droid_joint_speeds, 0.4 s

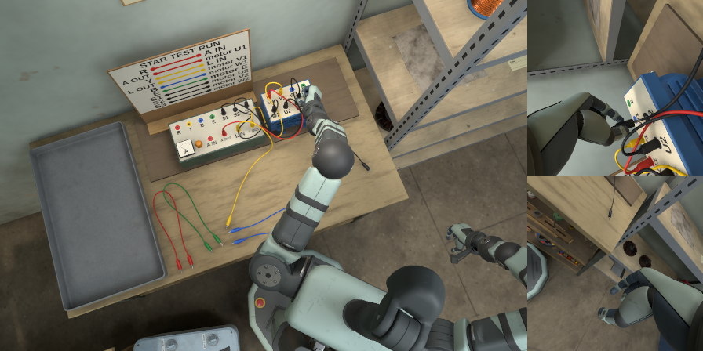R joints 143 36 6 129 18 1 -54, 382 -257 971, -29 -16 -94, 80 49 -33, 17, tips 12 19 104, 13 60 105, 6 36 62, -8 34 55. L joints 126 -4 -9 99 21 20 -23, 599 363 1024, 11 69 -72, -99 15 -1, 2, tips 13 -29 105, 15 -49 106, 6 -38 52, -8 -36 47. Torso joints 814. Base. Camera 39 218 2268, 21 11 -97, 44 -90 0

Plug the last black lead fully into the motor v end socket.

[0.00, 0.00, 0.00, 0.00, 0.00, 0.00, 0.00, 0.80, 0.000, 0.000, 0.000, 0.000, 0.000, 0.000, 0.000, 0.000, 0.000, 0.000, 0.000, 0.000, -0.07, 0.00, 0.02, 0.01, 0.05, 0.17, 0.12, 1.00, 0.000, 0.000, 0.000, 0.000, 0.000, 0.000, 0.000, 0.000, 0.000, 0.000, 0.000, 0.000, 0.000, 0.000, 0.000, 0.000]
